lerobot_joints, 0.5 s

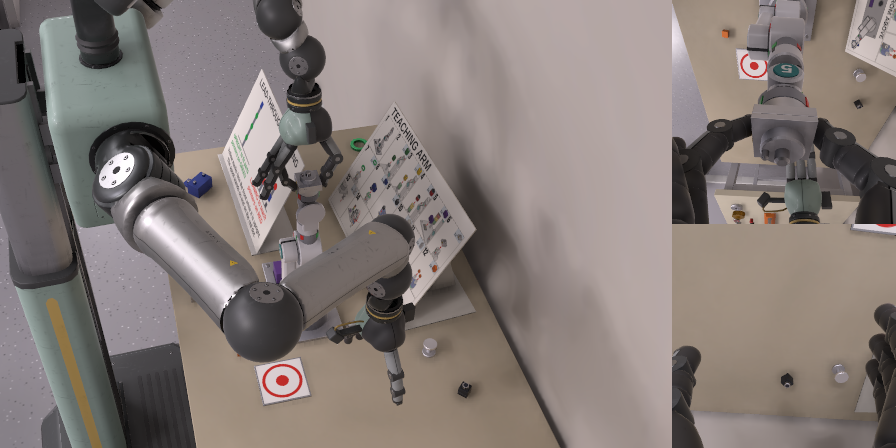R joints 119 73 -130 118 -76 2 33, 417 -407 200, 0 1 -100, -15 99 1, 126, tips 0 -74 144, 23 72 147, 0 72 146, -23 72 147. L joints 126 6 -98 112 -58 27 23, 368 -119 386, -1 -22 -97, 100 -4 0, 34, tips 0 26 144, 23 -89 140, 0 -26 145, -23 -84 143. Torso joints 701. Base. Camera 63 -1231 1432, 22 67 -71, 96 -28 3
{"right_j1.pos": 119.4, "right_j2.pos": 73.2, "right_j3.pos": -129.9, "right_j4.pos": 117.7, "right_j5.pos": -75.6, "right_j6.pos": 2.0, "right_j7.pos": 33.3, "right_grip.pos": 100, "right_thumb_x.pos": 0.0, "right_thumb_y.pos": -73.6, "right_thumb_z.pos": 144.5, "right_index_x.pos": 23.0, "right_index_y.pos": 71.7, "right_index_z.pos": 146.6, "right_middle_x.pos": 0.0, "right_middle_y.pos": 71.5, "right_middle_z.pos": 146.5, "right_ring_x.pos": -23.0, "right_ring_y.pos": 72.3, "right_ring_z.pos": 146.5, "left_j1.pos": 125.5, "left_j2.pos": 6.1, "left_j3.pos": -97.6, "left_j4.pos": 112.3, "left_j5.pos": -58.0, "left_j6.pos": 26.8, "left_j7.pos": 23.3, "left_grip.pos": 27, "left_thumb_x.pos": 0.0, "left_thumb_y.pos": 26.4, "left_thumb_z.pos": 143.7, "left_index_x.pos": 23.0, "left_index_y.pos": -89.1, "left_index_z.pos": 140.0, "left_middle_x.pos": 0.0, "left_middle_y.pos": -25.7, "left_middle_z.pos": 145.3, "left_ring_x.pos": -23.0, "left_ring_y.pos": -83.9, "left_ring_z.pos": 142.7, "t1.pos": 701.1, "forward.pos": 0.0, "left.pos": 0.0, "turn_left.pos": 0.0}

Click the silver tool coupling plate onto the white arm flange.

{"right_j1.pos": 119.5, "right_j2.pos": 73.3, "right_j3.pos": -129.8, "right_j4.pos": 117.8, "right_j5.pos": -75.8, "right_j6.pos": 2.0, "right_j7.pos": 33.3, "right_grip.pos": 100, "right_thumb_x.pos": 0.0, "right_thumb_y.pos": -73.5, "right_thumb_z.pos": 144.5, "right_index_x.pos": 23.0, "right_index_y.pos": 72.2, "right_index_z.pos": 147.0, "right_middle_x.pos": 0.0, "right_middle_y.pos": 71.9, "right_middle_z.pos": 146.3, "right_ring_x.pos": -23.0, "right_ring_y.pos": 72.1, "right_ring_z.pos": 146.6, "left_j1.pos": 125.1, "left_j2.pos": 5.7, "left_j3.pos": -98.1, "left_j4.pos": 112.5, "left_j5.pos": -58.0, "left_j6.pos": 26.3, "left_j7.pos": 23.3, "left_grip.pos": 13, "left_thumb_x.pos": 0.0, "left_thumb_y.pos": -8.9, "left_thumb_z.pos": 126.1, "left_index_x.pos": 23.0, "left_index_y.pos": -89.6, "left_index_z.pos": 139.4, "left_middle_x.pos": 0.0, "left_middle_y.pos": 25.9, "left_middle_z.pos": 113.6, "left_ring_x.pos": -23.0, "left_ring_y.pos": -82.1, "left_ring_z.pos": 143.7, "t1.pos": 700.7, "forward.pos": 0.0, "left.pos": 0.0, "turn_left.pos": 0.0}
